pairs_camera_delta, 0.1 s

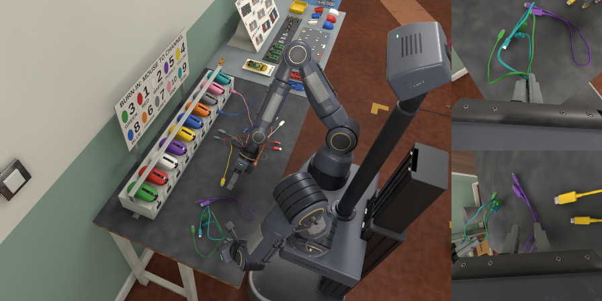R 21 135 1313, -45 86 25, 24 -15 96, 24. L 5 315 1157, -30 6 95, 88 -35 30, 3. Base. Camera 1187, 2 -61 -79

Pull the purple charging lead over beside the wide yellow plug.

R: position x=+0 y=+0 z=+0 | L: position x=+14 y=+28 z=+7 rotation rx=-3.2 ry=+2.5 rz=+0.6 grip=-3 | base forward=+0 left=+0 turn_left=+0.0
